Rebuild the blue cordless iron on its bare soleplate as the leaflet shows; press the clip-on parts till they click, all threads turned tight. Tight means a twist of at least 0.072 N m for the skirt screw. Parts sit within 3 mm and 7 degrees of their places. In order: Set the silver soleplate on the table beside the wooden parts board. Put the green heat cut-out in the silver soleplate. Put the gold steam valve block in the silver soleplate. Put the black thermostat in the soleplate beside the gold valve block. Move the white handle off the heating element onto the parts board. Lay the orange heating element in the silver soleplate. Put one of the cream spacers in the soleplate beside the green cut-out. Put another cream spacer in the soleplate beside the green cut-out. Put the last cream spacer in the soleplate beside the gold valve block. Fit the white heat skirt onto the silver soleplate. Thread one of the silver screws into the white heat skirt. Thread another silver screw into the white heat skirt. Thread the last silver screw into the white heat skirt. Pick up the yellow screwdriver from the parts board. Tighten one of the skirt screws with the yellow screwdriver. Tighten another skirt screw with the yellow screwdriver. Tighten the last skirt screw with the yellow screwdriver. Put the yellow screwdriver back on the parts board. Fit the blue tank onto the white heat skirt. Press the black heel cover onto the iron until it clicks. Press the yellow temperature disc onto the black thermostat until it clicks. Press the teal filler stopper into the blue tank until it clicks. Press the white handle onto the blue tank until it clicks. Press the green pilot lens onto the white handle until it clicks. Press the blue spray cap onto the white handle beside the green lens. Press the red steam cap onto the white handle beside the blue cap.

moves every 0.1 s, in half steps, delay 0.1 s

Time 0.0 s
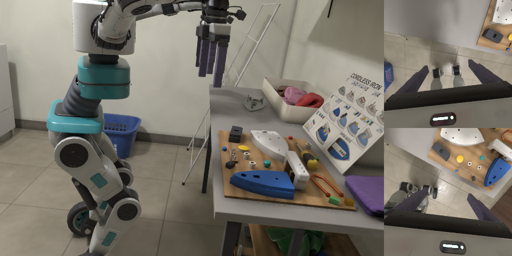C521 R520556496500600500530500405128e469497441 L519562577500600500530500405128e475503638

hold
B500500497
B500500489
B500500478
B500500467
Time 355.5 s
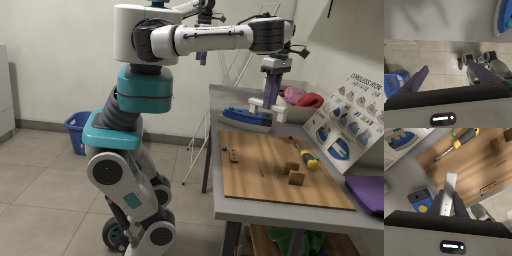C521 R577580524499600499436499423031e549514453 L516564632500600500514500401128e459523672

R491498598501462498500
R491500598501464498500
R491500598501464498500
R490502592501464498500
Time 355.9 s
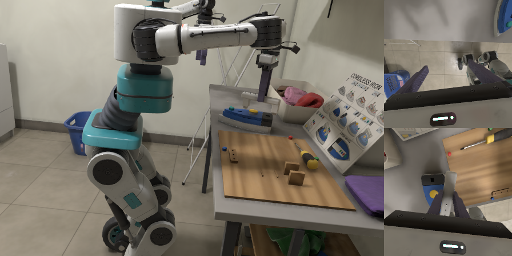C521 R576580543500600500457500410031e552514472 L516564632500600500514500401128e459523672

R493518569501474498500
R496530543501484498500
R501522518
hold
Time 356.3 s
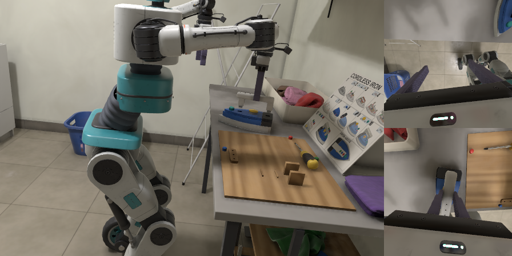C521 R574584559500600500477500403031e552516487 L516564632500600500514500401128e459523672

R500500500
hold
hold
R500510500
R501518498
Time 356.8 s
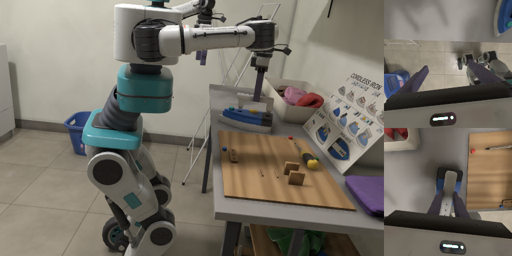C521 R574584560500600500477500403031e552517488 L516564632500600500514500401128e458523672

R501520498
R500516500
R500514500
R500514500
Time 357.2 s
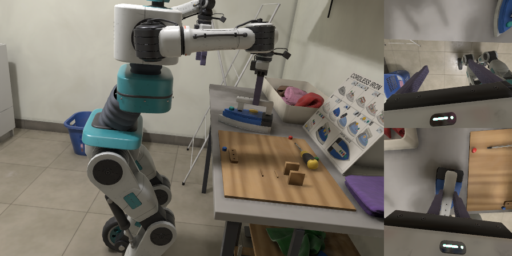C521 R574588559500600500476500403031e552519488 L516564632500600500514500401128e458523672

hold
hold
R500512500
R500522500
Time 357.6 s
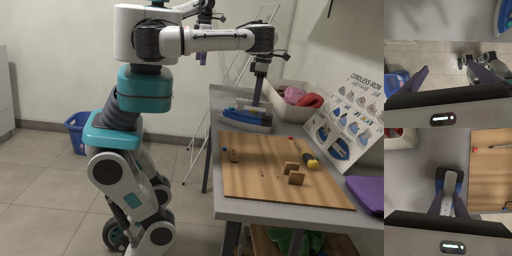C521 R574590559500600500477500403031e552519488 L516564632500600500514500401128e458523672

R500528500
R500536500
hold
hold
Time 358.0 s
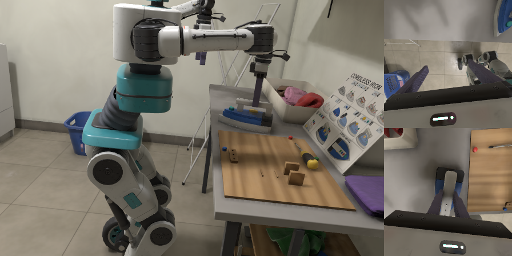C521 R574590559501600500477500403031e552520488 L516564632500600500514500401128e458523672

R501524498
R501512498
R500504500
R500498500
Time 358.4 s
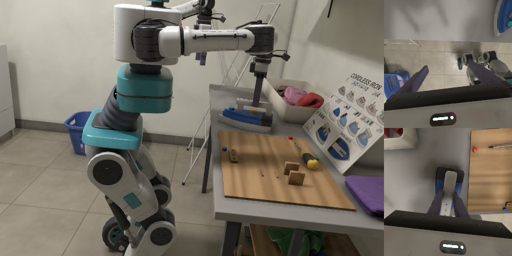C521 R574590559501600500476500403031e552520488 L516564632500600500514500401128e458523672

R500494500
R500492500
hold
hold
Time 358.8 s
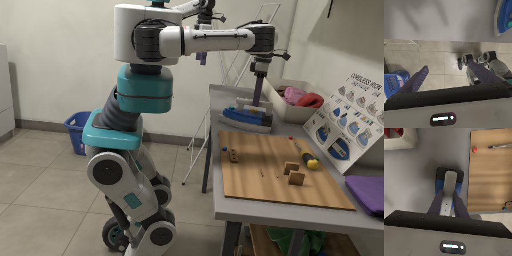C521 R574589559500600500477500403031e552519488 L516564632500600500514500401128e459523672

hold
R500504500
R500508500
hold
hold
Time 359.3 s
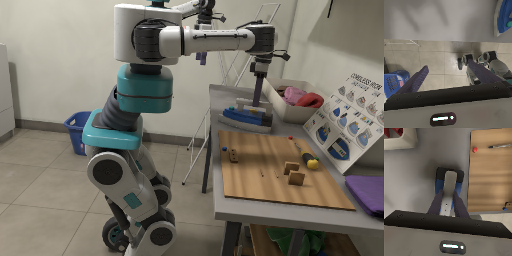C521 R574590559501600500476500403031e552520488 L516564632500600500514500401128e459523672

hold
hold
R498502499500500500511
hold
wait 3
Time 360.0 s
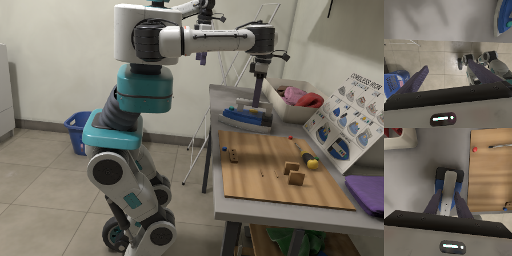C521 R574590559501600500476500403042e552520487 L516564632500600500514500401128e458523672

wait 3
R503468497
R508440491500498500500
R522438464500494500500
R538454433499492502500
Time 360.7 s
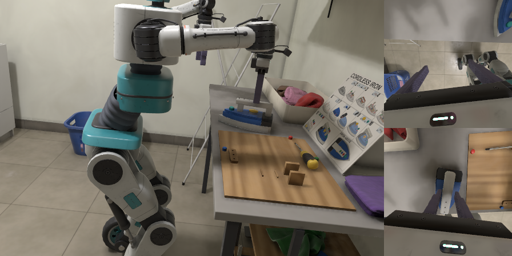C521 R575584558501600500477500403042e552516487 L516564632500600500514500401128e458523672

R551474415500492503500
R556492409500492500500
R555502406500490500500
R557502404500490500500
